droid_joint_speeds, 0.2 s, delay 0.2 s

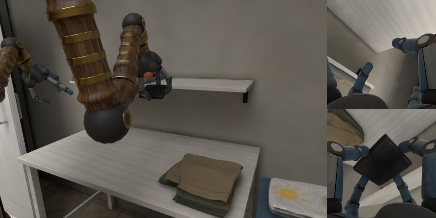R joints 49 8 -65 130 1 -108 14, 594 -152 386, 43 1 -90, 90 6 43, 84, tips 0 -49 178, 61 0 178, 0 54 178, -62 0 178. L joints 58 -11 -23 135 15 -98 -28, 509 405 348, 53 -2 -84, -84 -5 -53, 69, tips 0 44 179, 146 0 157, 0 -45 179, -146 0 158. Torso joints 644. Base. Camera -216 -629 545, 85 45 -25, 46 -89 -3

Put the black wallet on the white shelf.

[-0.22, 0.39, 0.19, -0.03, 0.31, -0.10, 0.32, 0.65, 0.000, 0.000, 0.000, 0.000, 0.000, 0.000, 0.000, 0.000, 0.000, 0.000, 0.000, 0.000, 0.00, 0.00, 0.00, 0.00, 0.00, 0.00, 0.00, 0.64, 0.000, 0.000, 0.000, 0.000, 0.000, 0.000, 0.000, 0.000, 0.000, 0.000, 0.000, 0.000, 0.000, 0.000, 0.000, 0.00]
